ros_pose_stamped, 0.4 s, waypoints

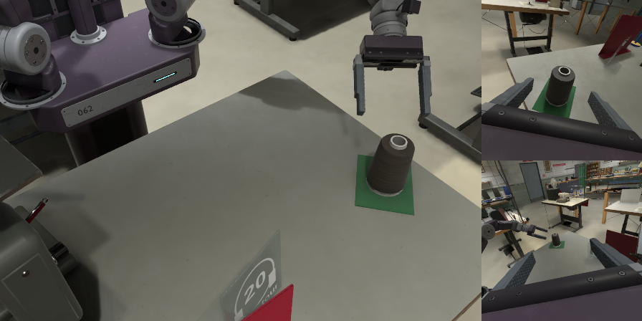R 372 -225 412, 60 74 -31, 79 -61 7, 110. L 626 331 128, 67 -56 -49, -64 -77 0, 110. Camera 983 -297 686, -55 41 -73, 60 80 -1
right_pose: {position: {x: 0.3717, y: -0.2247, z: 0.4123}, orientation: {x: -0.716, y: -0.375, z: -0.542, w: 0.232}}
right_gripper: {position: 0.1100}
left_pose: {position: {x: 0.6263, y: 0.3314, z: 0.1279}, orientation: {x: 0.811, y: -0.294, z: 0.477, w: 0.172}}
left_gripper: {position: 0.1099}

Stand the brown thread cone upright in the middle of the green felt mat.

right_pose: {position: {x: 0.3719, y: -0.2246, z: 0.4123}, orientation: {x: -0.716, y: -0.375, z: -0.542, w: 0.231}}
left_pose: {position: {x: 0.6096, y: 0.3454, z: 0.1502}, orientation: {x: 0.811, y: -0.296, z: 0.474, w: 0.173}}
